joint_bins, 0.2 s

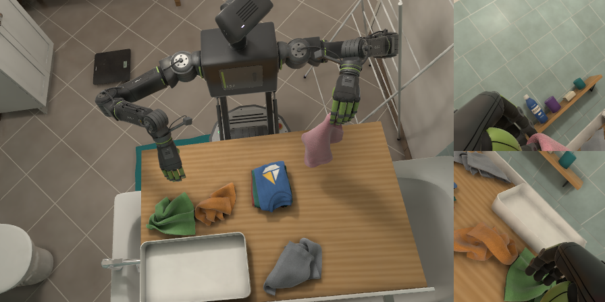R joints 80 71 -56 127 77 -84 43, 423 -258 1025, 1 0 -100, 98 20 1, 60, tips 15 9 124, 21 84 125, 4 84 125, -13 85 122, -28 87 109. L joints 68 89 -16 131 88 -61 33, 389 280 1236, 61 -21 -76, -72 24 -65, 0, tips 15 -41 124, 20 -58 125, 2 -52 128, -13 -48 122, -27 -49 110. Torso joints 360. Base. Camera 880 30 2248, -38 -8 -92, 5 99 -11

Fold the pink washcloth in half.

129 127 128 127 129 126 128 159 128 128 128 128 128 128 128 128 128 128 128 128 128 128 128 135 136 123 131 133 130 130 0 128 128 128 128 128 128 128 128 128 128 128 128 128 128 128 126 132 132 125
